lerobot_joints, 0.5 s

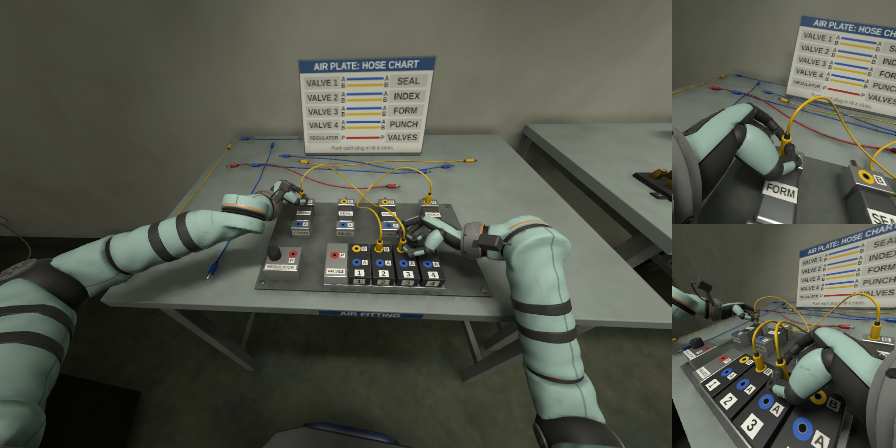R joints 37 19 0 114 96 -94 61, 495 -60 60, -26 79 -55, 93 35 8, 2, tips 18 28 90, 15 48 92, 6 38 53. L joints 59 63 -48 114 39 -67 149, 629 170 59, 51 -63 -59, -79 -61 -4, 2, tips 18 -28 90, 15 -48 91, 6 -38 53. Torso joints 166. Base. Head 9 33. Camera 197 14 421, 68 12 -72, 14 -99 -3
{"right_j1.pos": 36.6, "right_j2.pos": 19.1, "right_j3.pos": -0.5, "right_j4.pos": 113.8, "right_j5.pos": 95.6, "right_j6.pos": -93.8, "right_j7.pos": 61.3, "right_grip.pos": 3, "right_thumb_x.pos": 17.8, "right_thumb_y.pos": 28.2, "right_thumb_z.pos": 90.2, "right_index_x.pos": 15.3, "right_index_y.pos": 48.1, "right_index_z.pos": 91.5, "right_middle_x.pos": 5.5, "right_middle_y.pos": 37.8, "right_middle_z.pos": 52.8, "left_j1.pos": 59.4, "left_j2.pos": 63.0, "left_j3.pos": -47.9, "left_j4.pos": 114.2, "left_j5.pos": 38.5, "left_j6.pos": -67.2, "left_j7.pos": 148.9, "left_grip.pos": 3, "left_thumb_x.pos": 17.5, "left_thumb_y.pos": -27.9, "left_thumb_z.pos": 89.8, "left_index_x.pos": 15.4, "left_index_y.pos": -47.9, "left_index_z.pos": 91.1, "left_middle_x.pos": 5.6, "left_middle_y.pos": -37.6, "left_middle_z.pos": 52.7, "t1.pos": 166.4, "forward.pos": 0.0, "left.pos": 0.0, "turn_left.pos": 0.0, "pan.pos": 8.5, "tilt.pos": 33.3}

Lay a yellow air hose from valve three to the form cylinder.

{"right_j1.pos": 37.1, "right_j2.pos": 19.8, "right_j3.pos": -0.7, "right_j4.pos": 114.3, "right_j5.pos": 95.9, "right_j6.pos": -94.0, "right_j7.pos": 62.6, "right_grip.pos": 7, "right_thumb_x.pos": 17.7, "right_thumb_y.pos": 25.3, "right_thumb_z.pos": 90.2, "right_index_x.pos": 15.3, "right_index_y.pos": 50.1, "right_index_z.pos": 91.7, "right_middle_x.pos": 5.6, "right_middle_y.pos": 37.5, "right_middle_z.pos": 53.0, "left_j1.pos": 59.8, "left_j2.pos": 63.2, "left_j3.pos": -47.6, "left_j4.pos": 114.8, "left_j5.pos": 39.6, "left_j6.pos": -68.1, "left_j7.pos": 149.0, "left_grip.pos": 7, "left_thumb_x.pos": 17.1, "left_thumb_y.pos": -25.0, "left_thumb_z.pos": 89.9, "left_index_x.pos": 14.5, "left_index_y.pos": -50.1, "left_index_z.pos": 91.3, "left_middle_x.pos": 5.6, "left_middle_y.pos": -37.3, "left_middle_z.pos": 52.8, "t1.pos": 166.0, "forward.pos": -0.1, "left.pos": 0.0, "turn_left.pos": 0.0, "pan.pos": 8.5, "tilt.pos": 33.3}
